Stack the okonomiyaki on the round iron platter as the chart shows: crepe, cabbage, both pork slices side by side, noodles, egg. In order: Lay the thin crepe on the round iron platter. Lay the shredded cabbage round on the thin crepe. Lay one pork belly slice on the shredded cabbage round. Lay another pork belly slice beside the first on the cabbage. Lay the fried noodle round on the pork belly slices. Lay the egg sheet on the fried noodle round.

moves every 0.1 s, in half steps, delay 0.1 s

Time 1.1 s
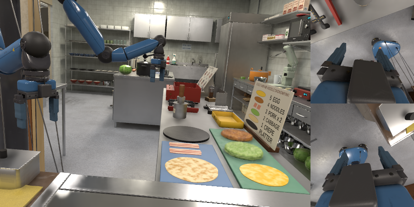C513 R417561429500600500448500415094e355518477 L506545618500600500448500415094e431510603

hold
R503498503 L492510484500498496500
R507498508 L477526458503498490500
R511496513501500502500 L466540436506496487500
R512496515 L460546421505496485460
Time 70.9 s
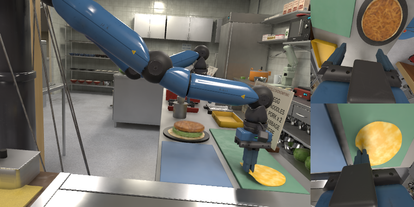C513 R581587430500600500600500506004e503512434 L558558541506600499400506494094e478523543

R520406503
R522400502
R520408501
R516424502
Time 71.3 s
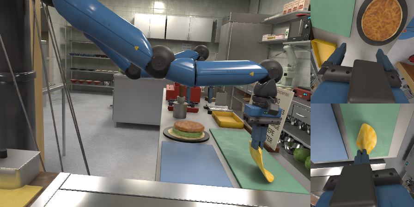C513 R586567430501600499600499506004e505508434 L558558541506600499400506494094e478523543

R509456501
R502486499
hold
hold
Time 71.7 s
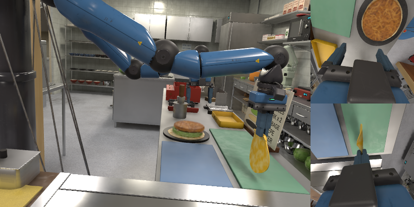C513 R587559431500600499600500506004e508504434 L558558541506600499400506494094e478523543

R500498500
hold
hold
R500476526 L501500504
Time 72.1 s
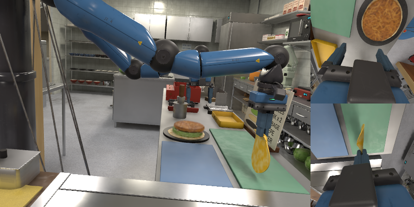C513 R588559431500600500600500506004e508504434 L558558541506600499400506494094e478523543

R499452552 L502500510
R496442577 L504502516497500499500
R491444592 L505504517
R488450599 L506504519498498501500
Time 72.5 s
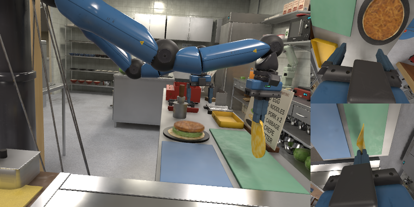C513 R587549443500600499600500506004e508503439 L558559543506600498400506494094e478523544

R487456602 L504502520498498501500
R486466605 L506502519498500501500
R484474605 L505504517496500501500
R480482607 L505504517
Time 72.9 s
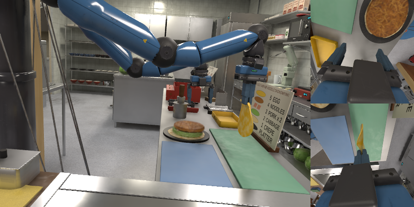C513 R584541466500600499600500506004e508501451 L560560547506600497400505493094e479522546

R476490608 L506502521498498501500
R474500607 L506502521498498501500
R473508605 L506504519
R470512604 L506504519498500501500
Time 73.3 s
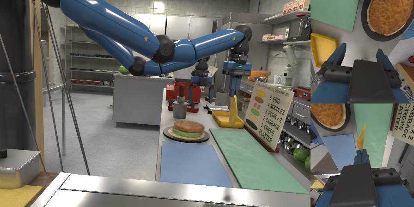C513 R579539490500600499600500506004e506499463 L561561552505600495400504492094e480520549

R468516605 L506504519496500500500
R466518604 L506504519
R462522599 L506504519498498501500
R450534580 L504502516
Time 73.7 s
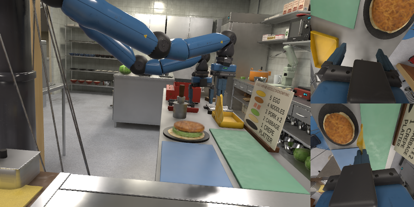C513 R572543513500600499600500506004e503496475 L563562556505600492400504492094e482518551

R438546555 L503500512498500501500
R426562525
R422570503 L500498500
R418574494
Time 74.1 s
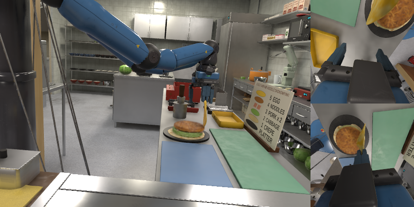C513 R558555523501600499600499506004e494506480 L563562558504600491400503491094e483517553

R418574494
R422572494
R429564496
R447548495
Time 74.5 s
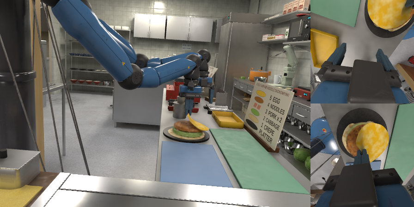C513 R541571522501600500600500506004e479525475 L563562558504600491400503491094e483517553

R464534497
R478520498
R487512499501500502528
R494506500
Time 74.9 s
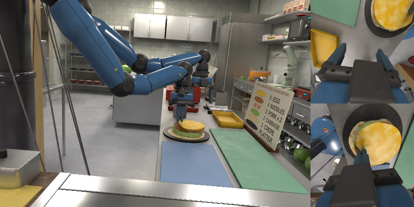C513 R534578521500600500600500506004e472532472 L563562558504600491400503491094e483517553

R497502499500500500500
hold
hold
hold
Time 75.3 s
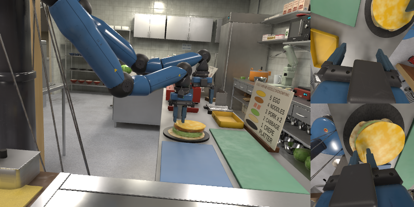C513 R533578521500600500600500506032e471532472 L563562558504600491400503491094e483517553

hold
hold
R498484501
R501466502
R509442507503500497500 L501498502
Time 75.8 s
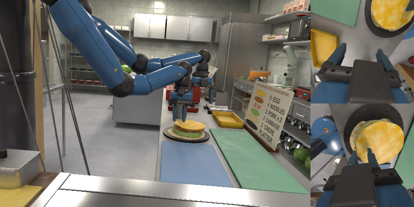C513 R533576521500600500600500506032e472532472 L563562558504600491400503491094e483517553

R522430517509500490540 L501498504
R557448542524500473540 L501498508
R591480567539502457540 L503498512498502501500
R604508577545502450540 L505498513
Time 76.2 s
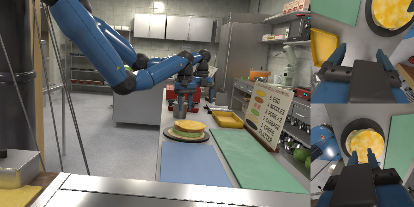C513 R542564528514598513599485504033e474530473 L563562559504600491400503492094e483516553

R592518569541502451540 L504500511
R527494519518500476540 L501500508500502500500
R457458468493500505500 L500498504
R419440442477500524500
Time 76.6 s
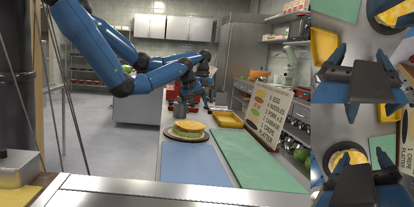C513 R552562535535589529593464499094e471533471 L565562562503599490400503493094e484514555

R410438435470498533500
R423446442472498533500
R450464462481500523500
R478486483489500511500
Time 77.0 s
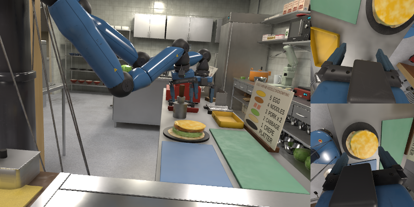C513 R537551524517598514598482504094e472532472 L564562562504599491400503493094e484514555

hold
hold
hold
hold
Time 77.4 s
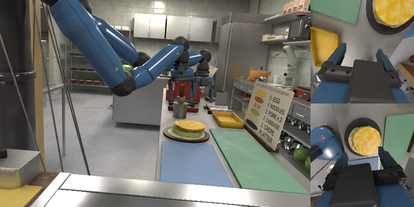C513 R536551523514598511599485505094e472531473 L564562562503599491400503493094e484514555

hold
hold
hold
hold
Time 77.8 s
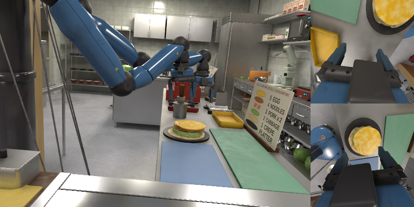C513 R536551523514598511599485505094e472531473 L564562562503599491400503493094e484514555

hold
hold
hold
hold
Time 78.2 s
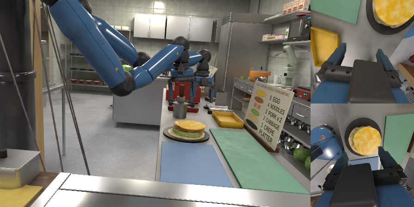C513 R536551523514598511599485505094e472531473 L564562562503599491400503493094e484514555

done
